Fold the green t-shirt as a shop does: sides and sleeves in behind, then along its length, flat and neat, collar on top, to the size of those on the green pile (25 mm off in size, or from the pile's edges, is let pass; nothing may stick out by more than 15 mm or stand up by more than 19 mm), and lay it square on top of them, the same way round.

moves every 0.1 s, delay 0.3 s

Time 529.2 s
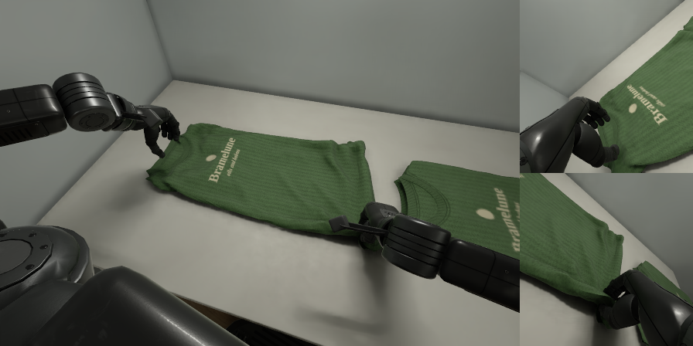C552 R557629308500600499529501596002t516542622i521559625m504558624r488555622l473556609e618575243 L440602355500600501471501404044t515483624i521424625m504424625r487423622l472421609e375538280 E529549

hold
hold
hold
hold
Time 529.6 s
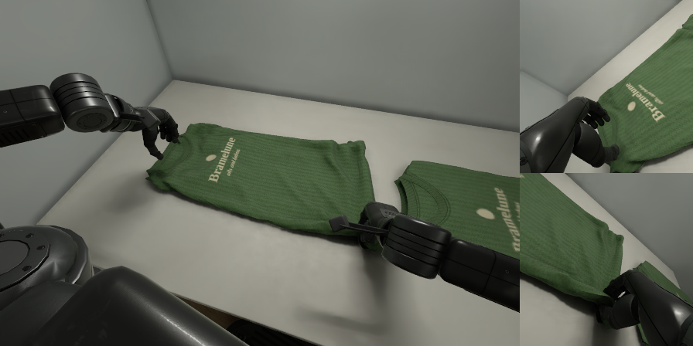C552 R557629308500600499529501596002t516542622i521559625m504558624r488555622l473556609e618575243 L439602355500600500471500404044t515483624i521424625m504424625r487423622l472421609e375538280 E529549

L502499500
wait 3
L498501498r500502500l500502500
L494504496t500493500i500503500m500501500
L490507493499500501500t500498500i500502500m500502500
L487510491t500494500i500503500
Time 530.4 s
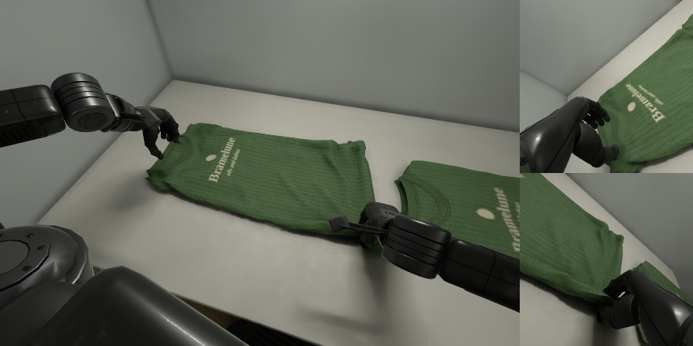C552 R557629308500600499529501596002t516542622i521559625m504558624r488555622l473556609e618575243 L440602355500600500470500404044t515483624i521424625m504424625r487423622l472421609e375538279 E529549

L485514490t500501500i500500501
L483517489i500499500
L484519490499500500500i500499500
L486519491
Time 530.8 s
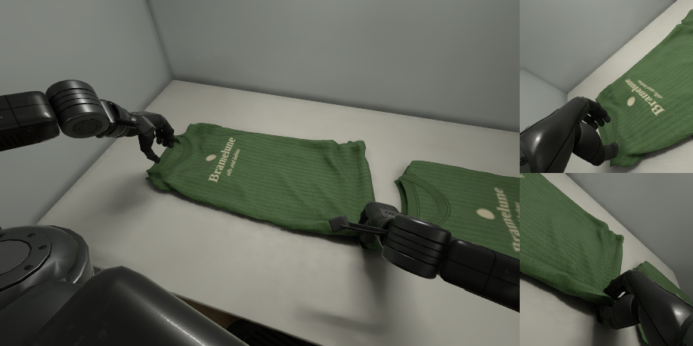C552 R557629308500600499529501596002t516542622i521559625m504558624r488555622l473556609e618575243 L435606352500600500470499404037t515479624i521427625m504426625r487425622l472423609e374535275 E529549

L488520493499499501500
L490521494
L493522495
L494522496
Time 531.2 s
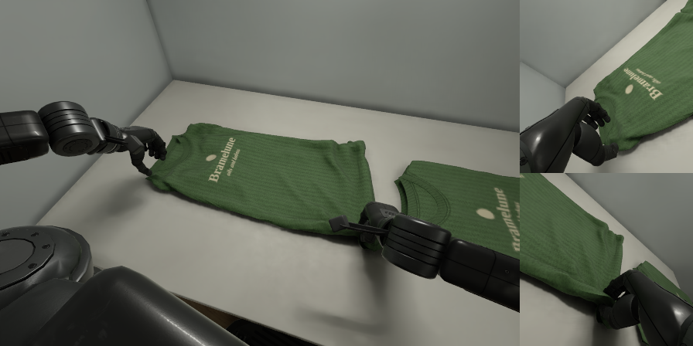C552 R557629308500600499529501596002t516542622i521559625m504558624r488555622l473556609e618575244 L429614348500600498471498404039t515480624i521426625m504426625r487425622l472423609e374533272 E529549

L496520497
L498517498
L499513499
L500509500
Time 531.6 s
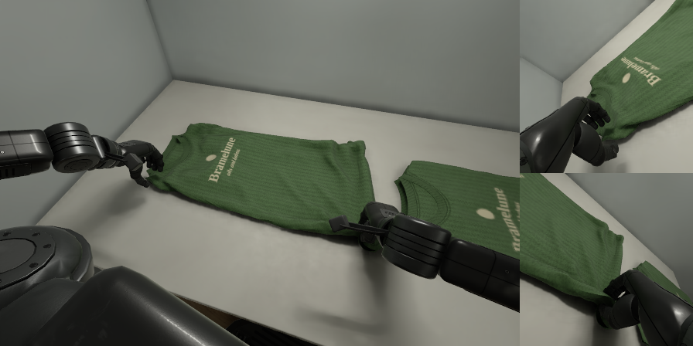C552 R557629308500600499529501596002t516542622i521559625m504558624r488555622l473556609e618575243 L426622347499600498471498404039t515480624i521426625m504426625r487425622l472423609e374534273 E529549

L501505500
hold
hold
hold
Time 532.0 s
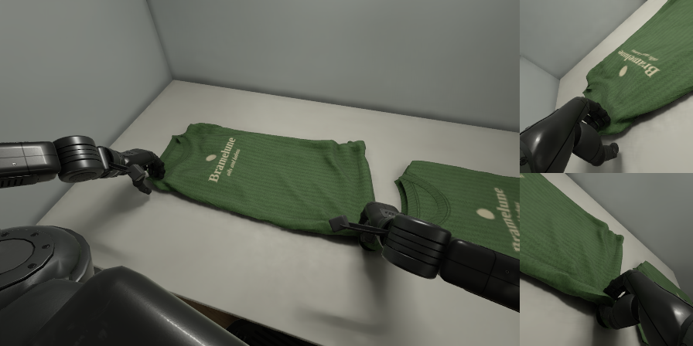C552 R557629308500600499529501596002t516542622i521559625m504558624r488555622l473556609e618575243 L425628346499600498471498404039t515480624i521426625m504426625r487425622l472423609e374537275 E529549

L501500500
L501501502
L502503503
L501503502
L501503500
